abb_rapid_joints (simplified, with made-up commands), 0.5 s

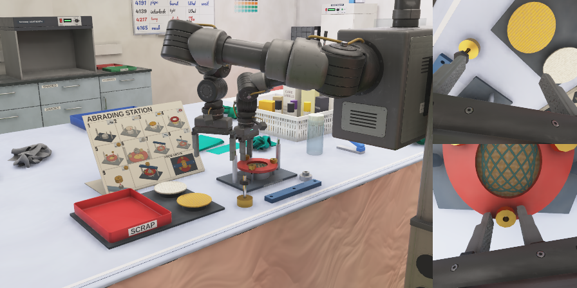R joints 84 -17 -133 23 -64 34 128, 653 -48 75, 0 1 -100, -21 98 1, 37. L joints 102 31 -114 103 -71 6 98, 519 234 172, 0 0 -100, 90 44 0, 110. Torso joints 788. Base. Camera -500 1137 596, 72 -64 -28, -67 -74 -2
T_ROB_R: MoveAbsJ [83.6,-16.6,-132.9,23.0,-64.5,34.3,127.9], v10, fine, tool0;
T_ROB_R: g_MoveTo 36.7;
T_ROB_L: MoveAbsJ [101.8,30.6,-113.6,103.3,-70.5,6.2,97.9], v10, fine, tool0;
T_ROB_L: g_MoveTo 110.0;
Set_torso [787.6];
Set_base [0.0,0.0,0.0];

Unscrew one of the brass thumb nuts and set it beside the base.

T_ROB_R: MoveAbsJ [83.6,-16.8,-133.3,22.7,-64.4,34.7,128.0], v10, fine, tool0;
T_ROB_R: g_MoveTo 14.7;
